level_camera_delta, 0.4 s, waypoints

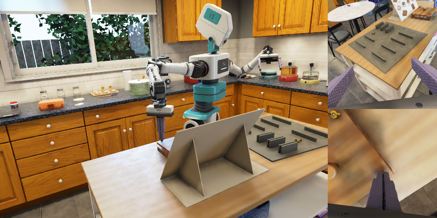R -39 455 1067, -1 100 0, -96 -1 29, 2. L 797 221 1716, -26 50 -82, -95 3 32, 128. Base. Camera 535, -2 28 96, 100 6 0

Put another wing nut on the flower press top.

R500503500500549499498 L500500500 B500500500
